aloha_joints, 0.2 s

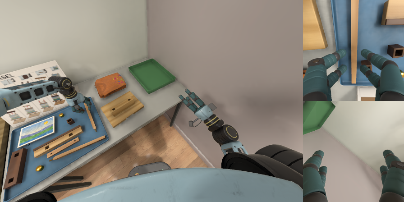R joints -47 16 17 136 127 -24 -147, 406 -242 250, 91 40 14, -37 61 70, 112, tips 19 -66 131, 19 66 131, -19 66 131, -19 -66 131. L joints 95 46 -126 69 -74 61 133, 546 359 74, 0 0 -100, -42 91 0, 27, tips 19 22 131, 19 -22 131, -19 -22 131, -19 22 131. Torso joints 725. Base. Camera 125 -12 636, 58 -10 -81, -17 -99 0
[1.653, 0.797, -2.193, 1.203, -1.293, 1.073, 2.326, 0.24, 0.019, 0.022, 0.131, 0.019, -0.022, 0.131, -0.019, -0.022, 0.131, -0.019, 0.022, 0.131, -0.812, 0.277, 0.302, 2.382, 2.225, -0.423, -2.570, 1.00, 0.019, -0.066, 0.131, 0.019, 0.066, 0.131, -0.019, 0.066, 0.131, -0.019, -0.066, 0.131, 0.725, 0.000, 0.000, 0.000]

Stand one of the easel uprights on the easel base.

[1.643, 0.794, -2.193, 1.194, -1.292, 1.066, 2.321, 0.25, 0.019, 0.022, 0.131, 0.019, -0.022, 0.131, -0.019, -0.022, 0.131, -0.019, 0.022, 0.131, -0.812, 0.278, 0.302, 2.382, 2.225, -0.422, -2.570, 1.00, 0.019, -0.066, 0.131, 0.019, 0.066, 0.131, -0.019, 0.066, 0.131, -0.019, -0.066, 0.131, 0.725, 0.000, 0.000, -0.001]
